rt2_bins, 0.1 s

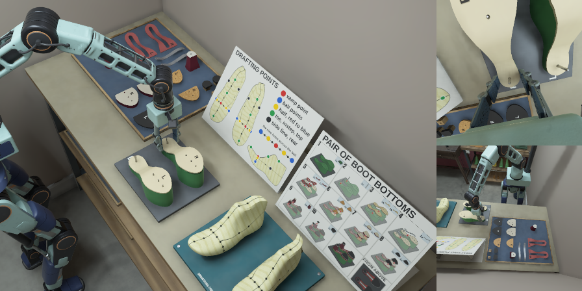R 521 -323 62, 0 0 -100, -100 0 0, 53. Base. Camera 8 -1260 1323, 39 50 -77, 79 -61 1

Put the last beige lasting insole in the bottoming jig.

0 128 128 127 128 128 128 181 128 128 128
